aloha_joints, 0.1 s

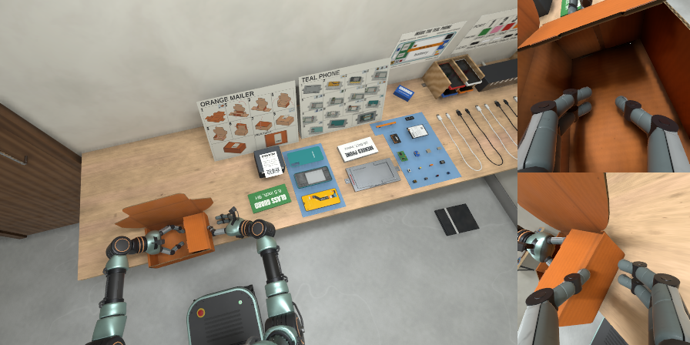R joints -4 14 86 74 -63 47, 477 -148 70, 40 77 -50, 52 -64 -57, 39, tips 0 -28 145, 12 28 147, -12 28 147. L joints 7 -8 75 39 -77 -21, 467 9 25, 10 -71 -69, -95 14 -27, 32, tips 0 25 145, 12 -24 147, -12 -25 147. Torso joints 863. Base. Camera 221 -301 1094, 39 -7 -92, -24 -97 -3
[0.122, -0.141, 1.303, 0.673, -1.349, -0.371, 0.25, 0.000, 0.025, 0.145, 0.012, -0.024, 0.147, -0.012, -0.025, 0.147, -0.072, 0.244, 1.500, 1.297, -1.106, 0.828, 0.31, 0.000, -0.028, 0.145, 0.012, 0.028, 0.147, -0.012, 0.028, 0.147, 0.863, 0.000, 0.000, 0.000]

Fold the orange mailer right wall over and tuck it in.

[0.119, -0.141, 1.275, 0.666, -1.316, -0.397, 0.34, 0.000, 0.036, 0.148, 0.012, -0.025, 0.146, -0.012, -0.024, 0.147, -0.054, 0.234, 1.501, 1.285, -1.125, 0.858, 0.33, 0.000, -0.030, 0.145, 0.012, 0.027, 0.147, -0.012, 0.027, 0.146, 0.863, 0.000, 0.000, 0.000]
